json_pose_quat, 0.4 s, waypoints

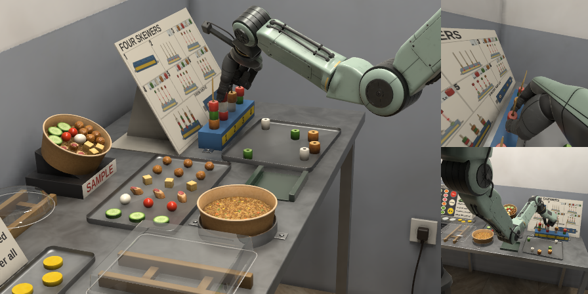R 817 95 114, 36 23 -91, 53 -85 -1, 7, tips 20 37 148, 21 73 150, 8 54 76, -13 52 68. Base. Camera -542 1154 672, 73 -56 -38, -62 -79 -2
{"arm": {"position": [0.817, 0.095, 0.114], "rotation": [0.062, -0.939, -0.268, -0.207], "gripper": 0.007, "thumb": [0.020, 0.037, 0.148], "index": [0.021, 0.073, 0.150], "middle": [0.008, 0.054, 0.076], "ring": [-0.013, 0.052, 0.068]}, "base": [0.000, 0.000, 0.000]}

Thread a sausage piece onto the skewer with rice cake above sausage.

{"arm": {"position": [0.817, 0.095, 0.113], "gripper": 0.010, "thumb": [0.020, 0.035, 0.149], "index": [0.021, 0.074, 0.150]}}
